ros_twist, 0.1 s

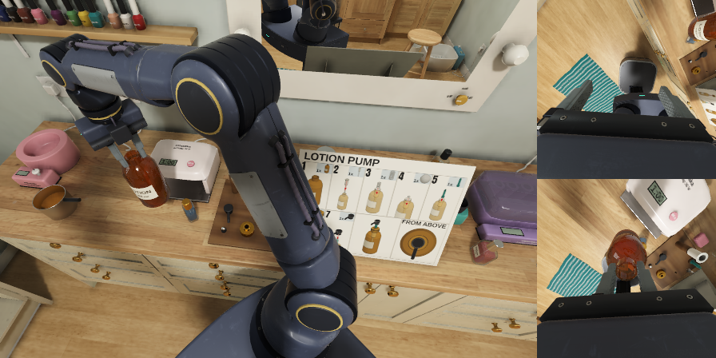R 536 -94 300, 0 0 -100, 0 -100 0, 33. L 410 176 457, 0 0 -100, 0 -100 0, 110. Base. Head -42 53. Camera 28 -49 749, 45 -41 -80, -67 -74 0

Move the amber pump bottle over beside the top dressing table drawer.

right_twist: {linear: {x: 0.027, y: 0.087, z: -0.230}, angular: {x: 0.00, y: 0.00, z: 0.00}}
right_gripper: {position: 0.020}
left_twist: {linear: {x: 0.000, y: 0.000, z: 0.000}, angular: {x: 0.00, y: 0.00, z: 0.00}}
left_gripper: {position: 0.110}
cmd_vel: {linear: {x: 0.000, y: 0.000}, angular: {z: 0.00}}
head: {pan: 0.00, tilt: 0.00}
